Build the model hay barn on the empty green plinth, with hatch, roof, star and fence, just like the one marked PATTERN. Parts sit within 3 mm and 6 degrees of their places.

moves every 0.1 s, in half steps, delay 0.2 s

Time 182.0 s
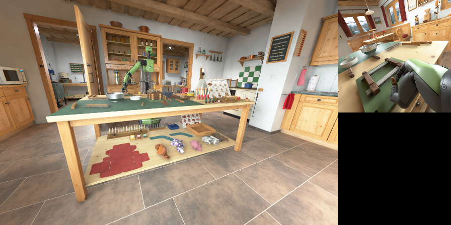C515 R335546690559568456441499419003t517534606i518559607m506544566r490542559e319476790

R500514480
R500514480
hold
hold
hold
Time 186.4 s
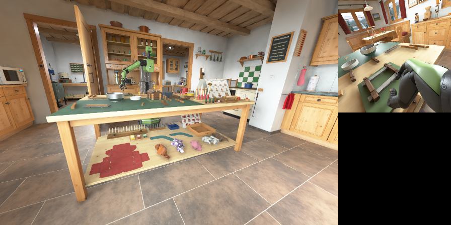C515 R330533693560570461442504419018t517524607i517570609m506543575r490540566e306461789

Rt498471507i505522505m501557536
Rt498482500i506510500m502547516
Rt498492498i504505499m502528502
Rt499497499
hold
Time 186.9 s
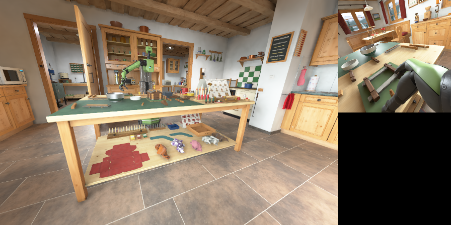C515 R330533693560570461442504419096t516490624i523602625m506600626r490540566e306461789

Ri500501500
hold
hold
hold
R500510465499504502500t500509502i500497501m500497500
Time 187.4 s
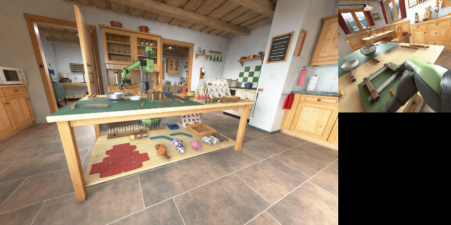C515 R330533693560570461442504419096t515488623i524606624m507606625r490540566e306461789

R496506454498508505500t500517502i500489501m500488500
R489504447496514509500t500516501i500489501m500488500
R481502441497518512500t500511500i500489500m500488500
R473498438498526514500t500510500i500489500m500488500
R468492440500530515500t500507500i500489500m500488500
R468492449503532517500t500506500i500490500m500494500
